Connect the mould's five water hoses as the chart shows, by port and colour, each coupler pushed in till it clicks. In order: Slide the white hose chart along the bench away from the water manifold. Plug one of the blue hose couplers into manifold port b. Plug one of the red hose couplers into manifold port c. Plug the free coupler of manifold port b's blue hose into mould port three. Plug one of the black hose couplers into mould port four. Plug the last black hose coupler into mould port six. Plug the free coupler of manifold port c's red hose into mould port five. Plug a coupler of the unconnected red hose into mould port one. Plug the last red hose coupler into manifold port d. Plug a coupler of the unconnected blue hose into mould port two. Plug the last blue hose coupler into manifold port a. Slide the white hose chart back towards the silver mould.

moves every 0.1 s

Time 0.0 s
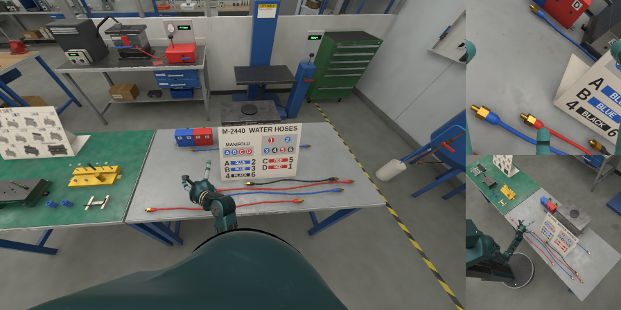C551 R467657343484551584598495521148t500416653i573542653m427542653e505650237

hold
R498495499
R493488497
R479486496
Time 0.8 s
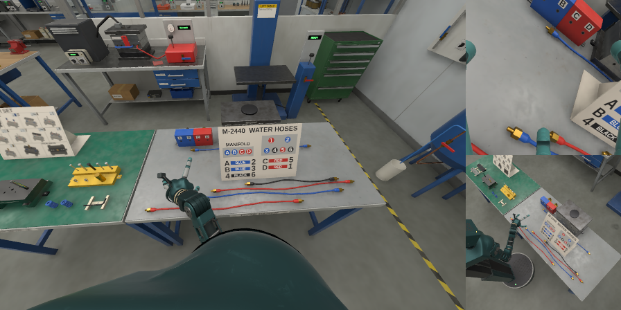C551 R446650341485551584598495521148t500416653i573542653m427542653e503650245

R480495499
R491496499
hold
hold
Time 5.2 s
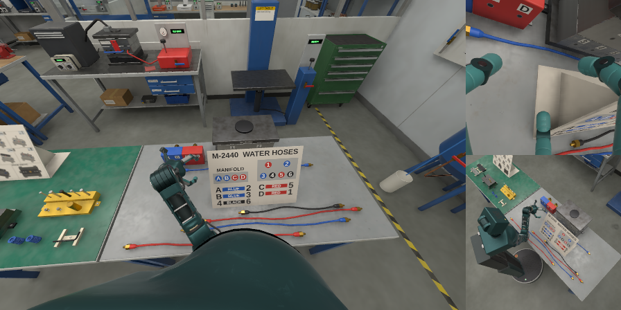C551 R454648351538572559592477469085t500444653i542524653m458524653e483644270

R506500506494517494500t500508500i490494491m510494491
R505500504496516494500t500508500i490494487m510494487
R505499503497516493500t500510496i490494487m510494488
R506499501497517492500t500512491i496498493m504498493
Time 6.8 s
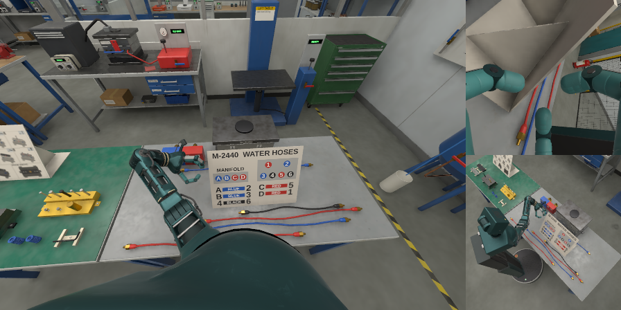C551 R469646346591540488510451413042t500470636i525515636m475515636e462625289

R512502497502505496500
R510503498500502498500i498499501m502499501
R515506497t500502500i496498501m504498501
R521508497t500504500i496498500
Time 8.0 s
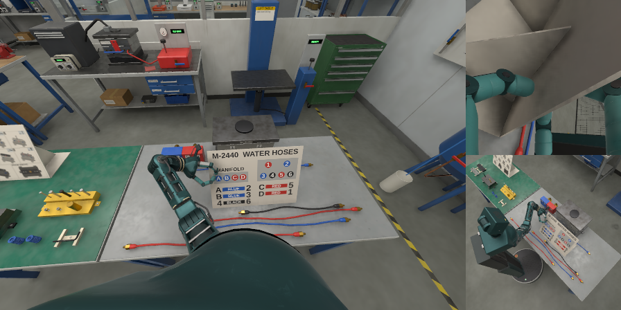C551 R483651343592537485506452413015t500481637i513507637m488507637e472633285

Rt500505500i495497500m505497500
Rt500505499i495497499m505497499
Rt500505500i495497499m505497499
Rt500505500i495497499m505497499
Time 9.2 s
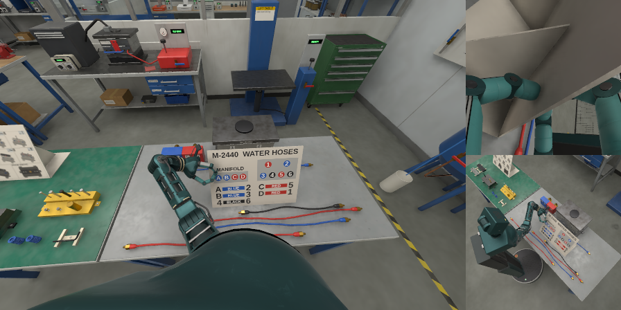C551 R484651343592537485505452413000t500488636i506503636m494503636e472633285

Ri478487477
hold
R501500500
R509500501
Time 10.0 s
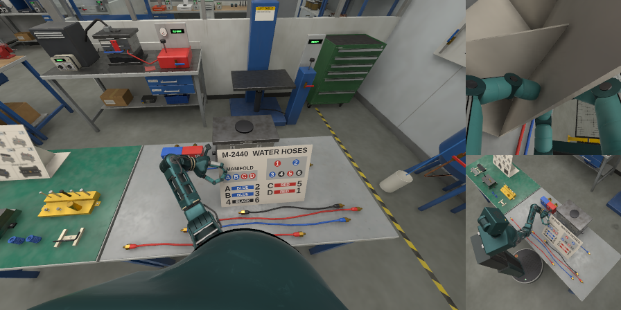C551 R496651344592537485505452412000t500488636i506503636m494503636e478636283

R537500502
R537500503
R537500503
R537500503
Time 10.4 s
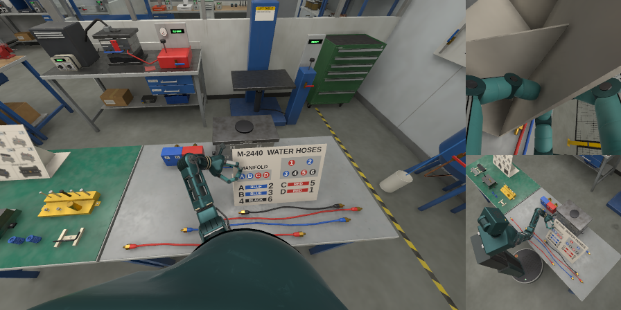C551 R511651345592537485505452412000t500488636i506503636m494503636e486640281

R538500502
R538500502
R537500502
R537500502
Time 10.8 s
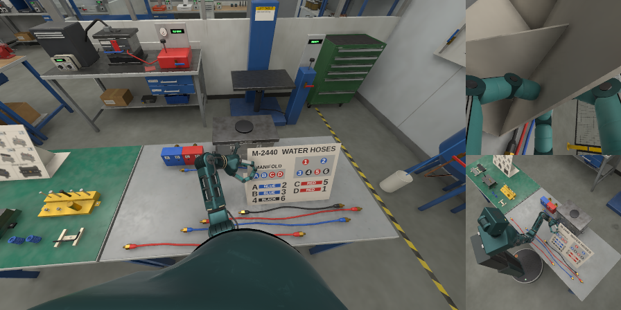C551 R529651346592537485505452412000t500488636i506503636m494503636e493642279

R538500503
R538500503
R537500503
R537500502
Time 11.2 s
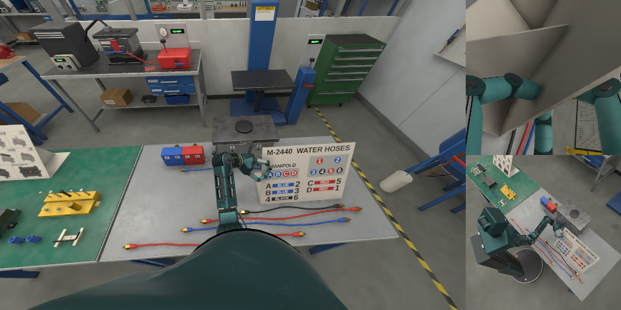C551 R545651347592537485505452413000t500488636i506503636m494503636e499643279

R537500502
R537500502
R537500503
R537500503
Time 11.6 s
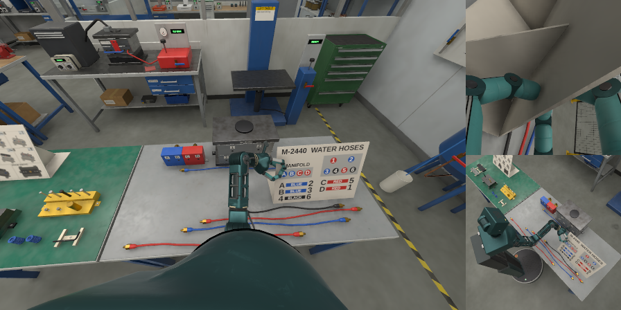C551 R562651348592537485505452413000t500488636i506503636m494503636e505643279

R538500502
R538500502
R537500503
R537500503
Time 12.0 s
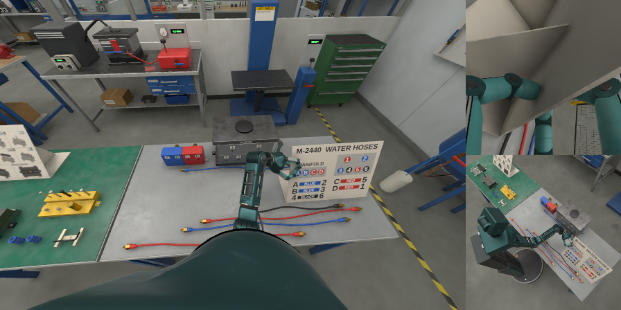C551 R578651349592537485505452413000t500488636i506503636m494503636e511642281

R537500502
R535500502
R532500502
R527500502
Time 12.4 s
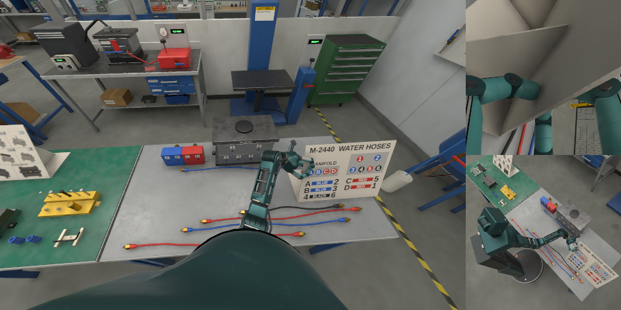C551 R593651350592537485505452413000t500488636i506503636m494503636e518639284

R521500502
R511500501
hold
R500500500
hold
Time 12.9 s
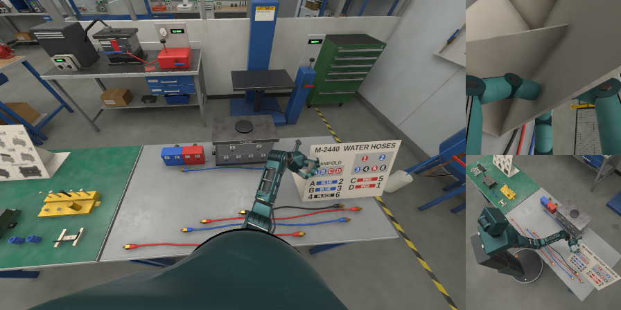C551 R597651350592537485505452413000t500488636i506503636m494503636e520638285

Rt500513490i483490483m518490483
Rt500505497i493496495m507496495
Rt500499500i500500501m499500500
Ri501501500
Rt500498500i502501500m498501500
Rt500498499i502501499
Rt500494500i506503500m494503500
Rt500489500i511507500m489507499
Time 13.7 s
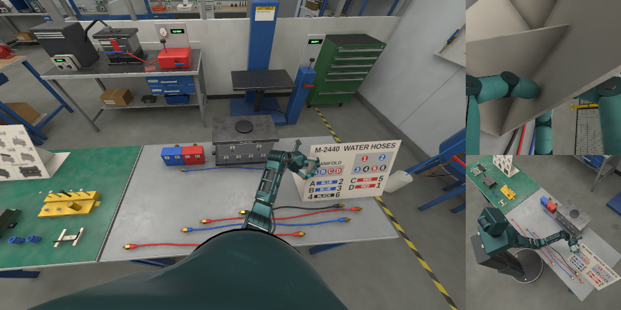C551 R597651350592537485505452412006t500485636i508505636m492505637e520638285

Rt500485501i515509501m485509500
Rt500490500m488507500
Rt500497500i507504500
hold
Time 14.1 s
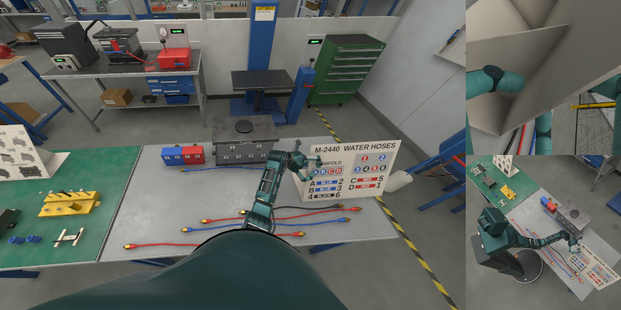C551 R597651350592537485506452412039t500470636i523513637m477514636e520638285

hold
hold
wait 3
R498499500
R495498501
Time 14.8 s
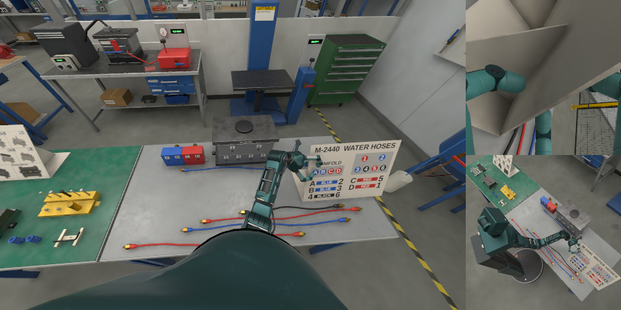C551 R596651350592537485506452412040t500472636i524514636m476514636e520638285

R489496502
R483493502
R475490503
R470488505
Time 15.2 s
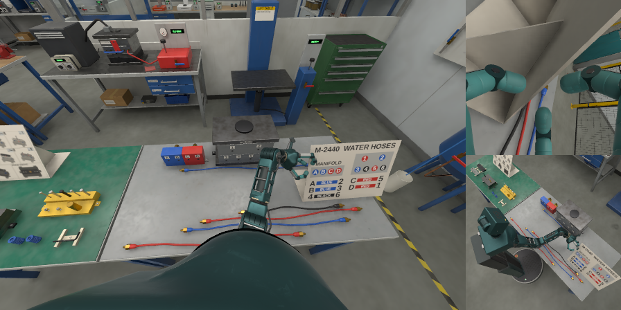C551 R588647352592537486506452412040t500472636i524514636m476514636e517639285

R480492503
R494497501
hold
R501500500
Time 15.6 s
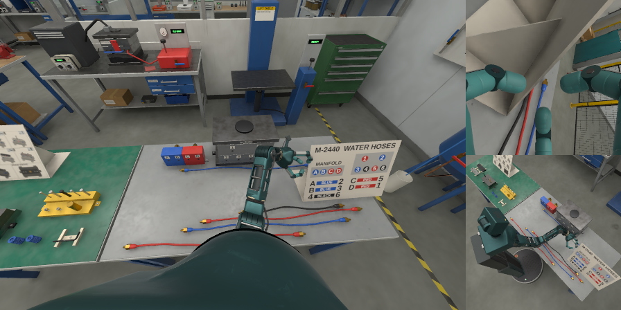C551 R584646352592537485506452412040t500472636i524514636m476514636e515639286

R499499500t500504500i498499500m502499500
R491497501500498502500t500503499i497498499m503498499
R480496502500496504500t500509496i489494494m511494494
R463501502500493509500t500501500i499499500m502499500
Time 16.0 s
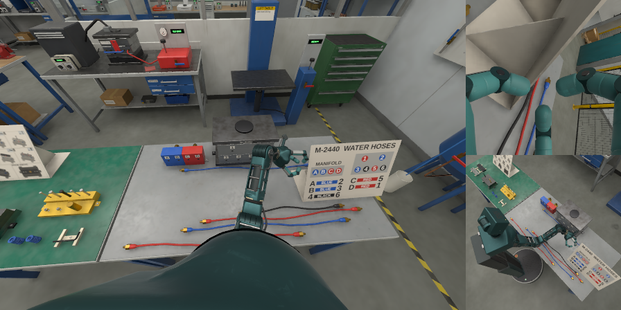C551 R578645353590541489511453413026t500478634i518510633m482511633e514639285

R449507502499490513500t500506498i492495496m508495496
R442511501499488516500t500497502i504502503m497502503
R440513501499487517500
R439515501499486518500m495503503
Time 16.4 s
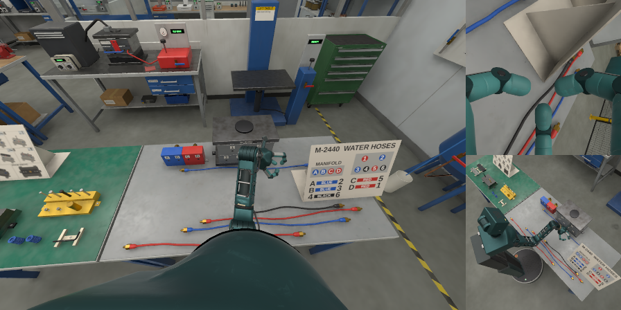C551 R553650354579561505538458418029t500476636i520511636m481511636e508642281

R440515502499486518500t500499501
R440514501499486518500
R440513501499485519500
R440514500499485519500
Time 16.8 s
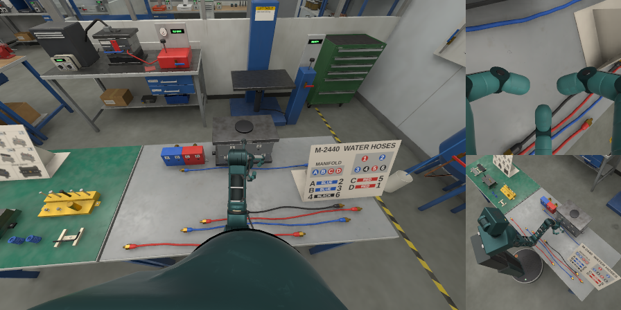C551 R526657355557580520565471430032t500476636i521512636m479512636e504643278

R441514499499485519500
R440513499499485520500
R440513500498485520500
R440514501498486520500
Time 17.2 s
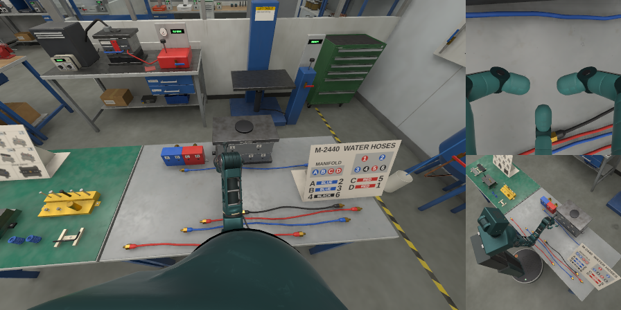C551 R499663356527592528584491447032t500476636i521512636m479512636e502644276

R441514503497487520500
R441514505496488521500
R441514509495490522500
R444515513494494524500
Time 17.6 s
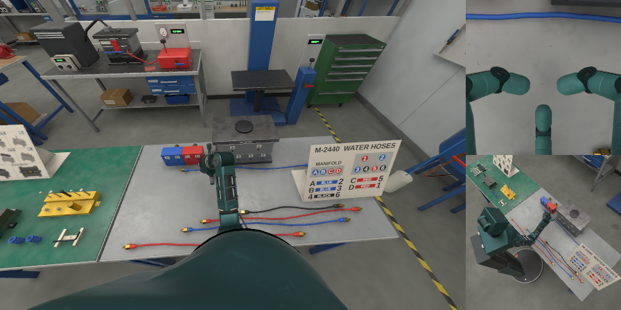C551 R476668358499597525591511460032t500476636i521512636m479512636e500643278

R447515518492497525500
R455514523491501525500
R463512527490505525500
R475511526490507521500
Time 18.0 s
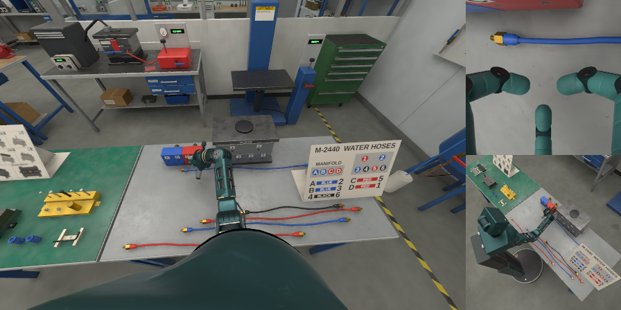C551 R453675368461591511580540455032t500476636i521512636m479512636e498638287

R486511522492508516500
R494510514496506510500
R498509507498504505500
R500506503
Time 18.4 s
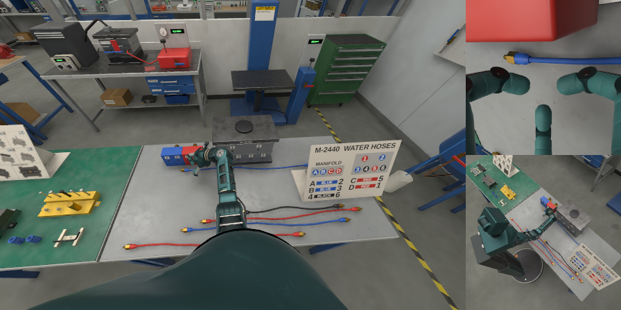C551 R450679373450586508571546447032t500476636i521512636m479512636e498635293

hold
hold
hold
R500508505
R499517510
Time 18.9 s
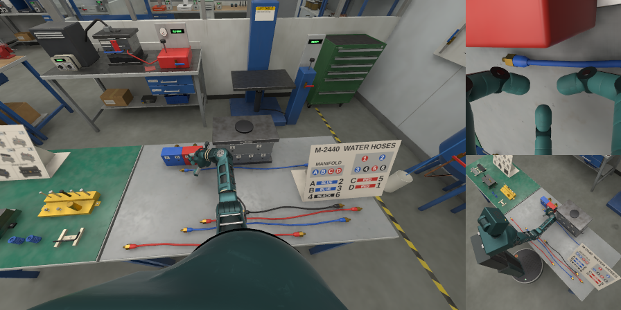C551 R450679373450586508571546447032t500476636i521512636m479512636e498634294

R499519508
R500517503
R501513500
R501507498
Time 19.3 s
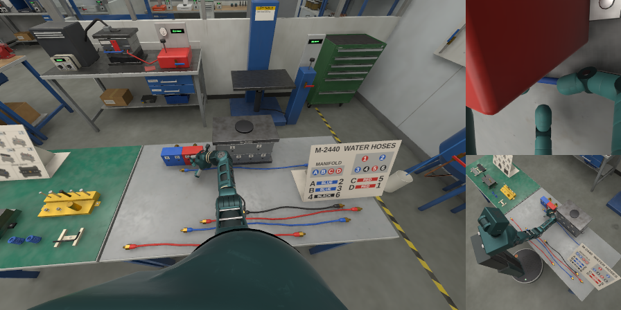C551 R450688376450586508571546447032t500476636i521512636m479512636e498631298

R501503491
R501501483
R501501478
R501501477i500500501
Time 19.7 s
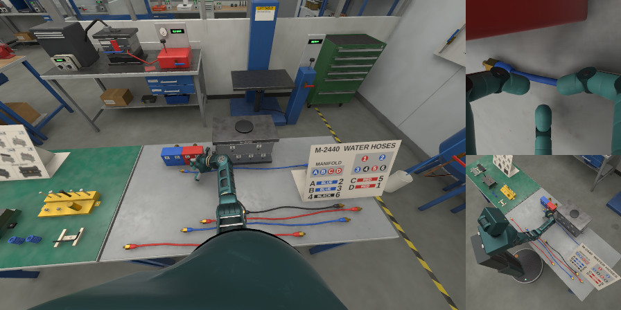C551 R451688370450586509571546447032t500476636i521512636m479512636e499636291

R501500478
R501501479
R501501479
R501501478
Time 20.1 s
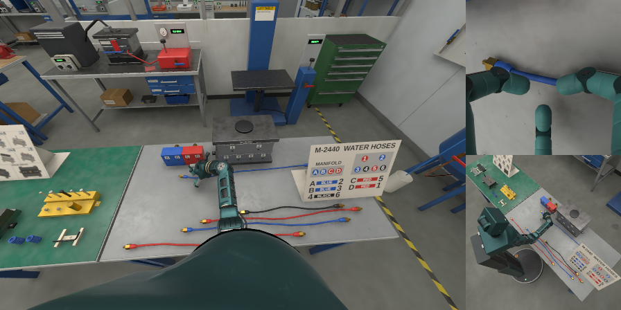C551 R451688361450586509571546447031t500476636i521512636m479512636e499642281

R501501478
R501501478
R501501478i501501500
R501500480i501501501
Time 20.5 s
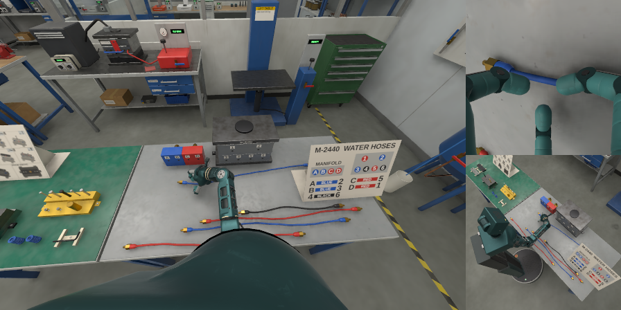C551 R452688352450586509571546447031t500476636i520512636m479512636e500646272

R501497488
R500492497i501501501
R500486502
R500484502i500500499
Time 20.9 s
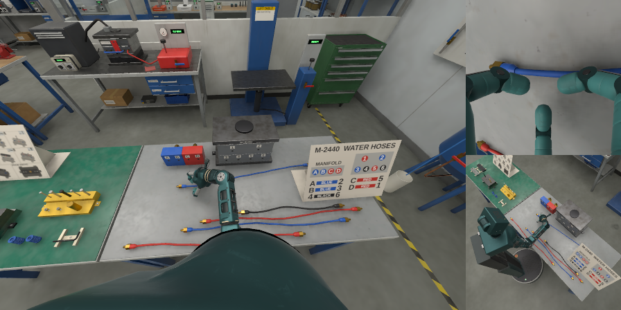C551 R452685349450586508571546447032t500476636i522512637m479512636e501647269

R500489501
hold
hold
hold
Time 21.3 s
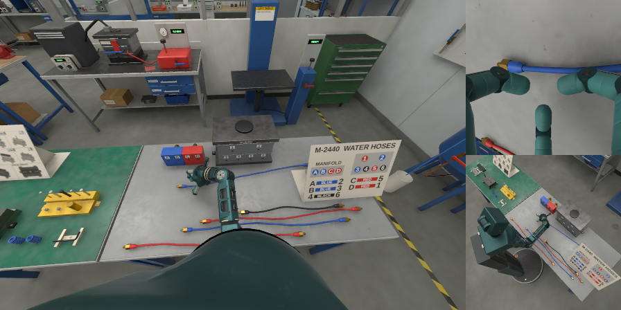C551 R452682349450586508571546447032t500476636i521512636m479512636e501646270

R500492500501497500500
R498485501502494501500
R493485502506487503500
R487491503509479505500
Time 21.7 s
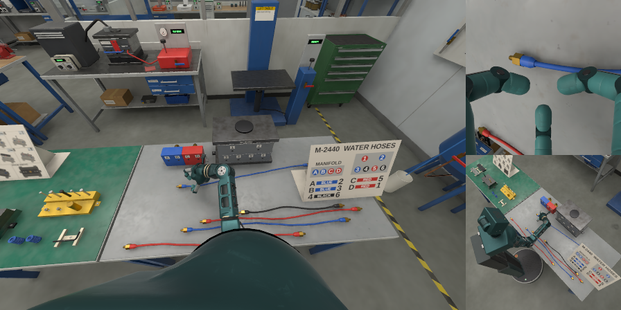C551 R450677349447584506577551461032t500476636i521512636m479512636e501645273

R483496503510475506500
R483499503511476506500
R484502502510479506500
R487505501508484505500
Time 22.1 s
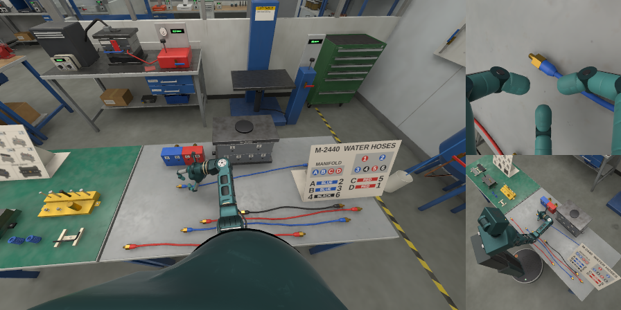C551 R442677350439579499579561496032t500476636i521512636m479512636e499641283

R491507500505490503500
R494507500502496502500
R497505500500499501500
hold
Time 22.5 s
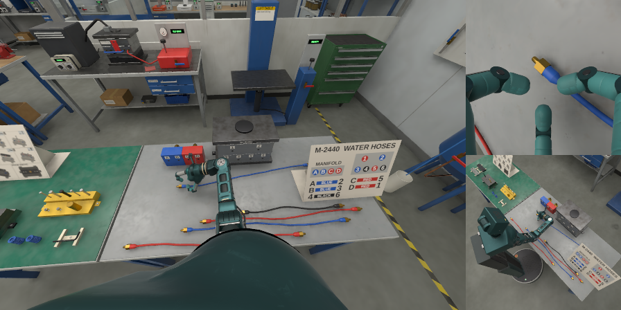C551 R440680350437578498577563503032t500476636i521512636m479512636e498639287

hold
R490510499
R480520499500499501500
R481521499
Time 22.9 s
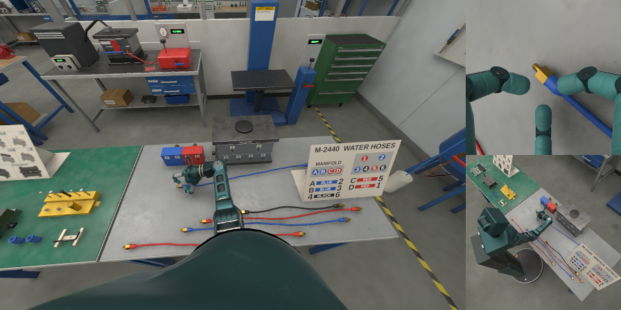C551 R434685350436577497577564504032t500476636i521512636m479512636e496638289

R488518500
R495513500
R499508499t500503500i498499500m502499500
R501504500t500505500i496498500m504498500
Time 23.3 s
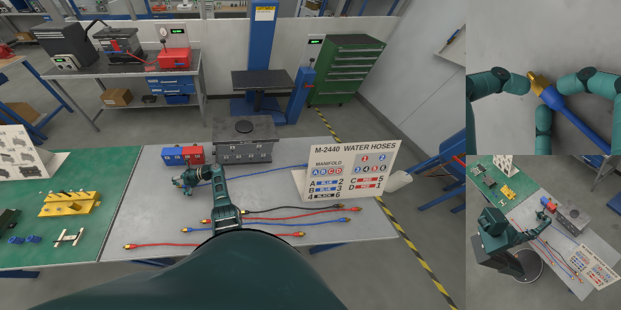C551 R432690350436577497577564504030t500477636i520512636m480512636e495636291

R501503500
R500504500t500504500i496498500m504498500
Rt500503500i496498500m504498500
Rt500503500i496498500m504498500
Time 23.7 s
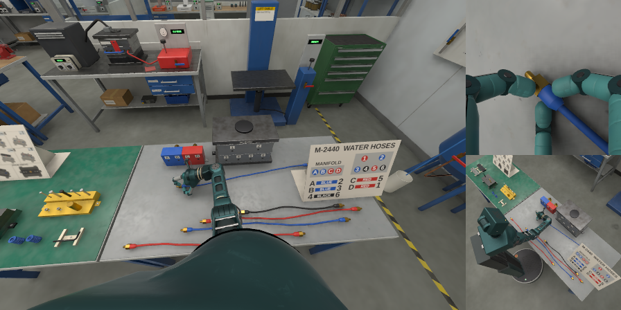C551 R432690350436577497577564504020t500482636i516509636m484509636e494636292

Rt500504500i496498500m501499500
Rt500499500i499500500
R500504499t500502498i496498497m504498497
hold
R500503499m505497497
R500499499t500502499i495497497
R500493499i494497496m506496496
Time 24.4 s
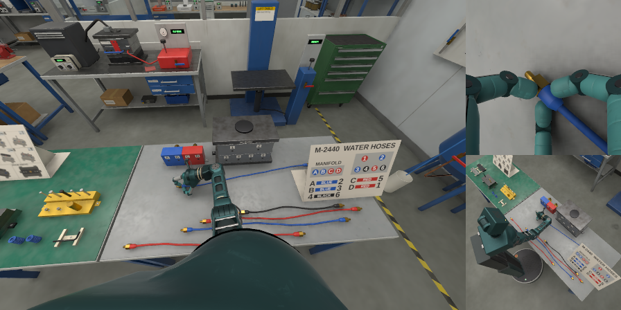C551 R433690350436577497577564504017t500484635i515509636m485509636e495636291

R500484500t500502499i493496496m507496496
R500479500i493496495m508496495
R500485499t500502499i492495494m509495494
Ri491495494
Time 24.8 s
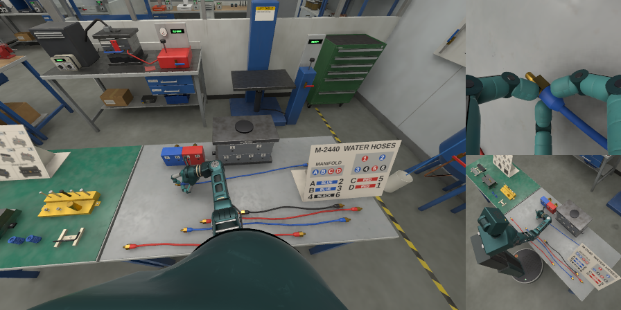C551 R433683350436577497577564504016t500486634i515509636m485509636e495637289

Ri490495493m510494493
Rt500501500i489494492m511494492
Ri488494492m512494492
Rt500502500i488494491m513494491
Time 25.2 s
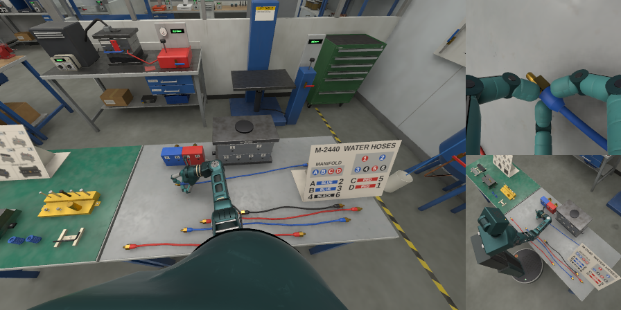C551 R433683350436577497577564504016t500487633i515509636m485509636e495637288

R499496499i487494491
R496491497i487494490m513494490
R489487490499502498500i487494490m513494490
R480484480497505495500i487494490m513494490
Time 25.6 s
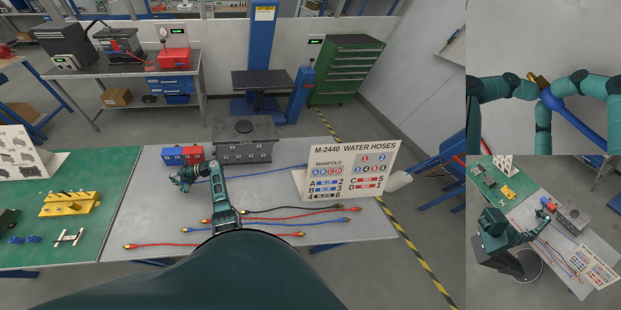C551 R430680348437578497578563502016t500487634i515509636m485509636e494639286

R471484470497509494500i487494490m513494490
R466487463497512495500i487494490m514494490
R467491458498514497500t500501500i486494490m514494490
R469494456499516500500i486494490m514494490
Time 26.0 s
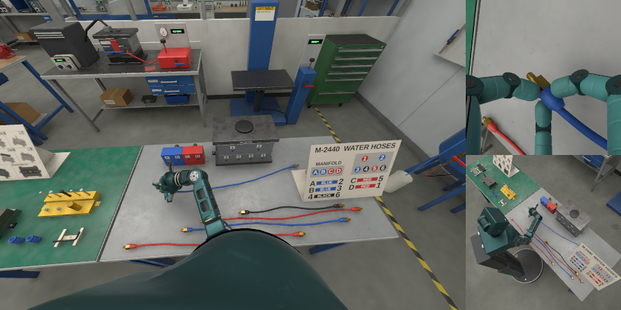C551 R417675333444582504581556486016t500487634i515509636m485509636e492646269

R472496456500516504500i486495490m514494490
R474497456502515507500i486495490m514494490
R477496457503513508500i486495490m514494490
R479495458502511509500t500501501i486495490m514494490
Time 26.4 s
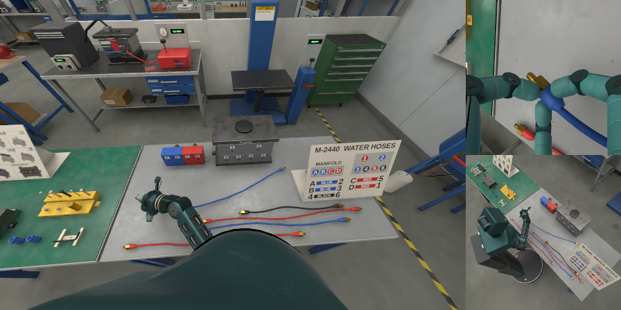C551 R405673315440578519572563470016t500487634i515509636m485509636e497650251

R483495465502508509500i486495490m514495490
R488496477i486495489m514495489
R494497494501502503500i486495489m514495489
R499500512500502503500i485495489m515495489
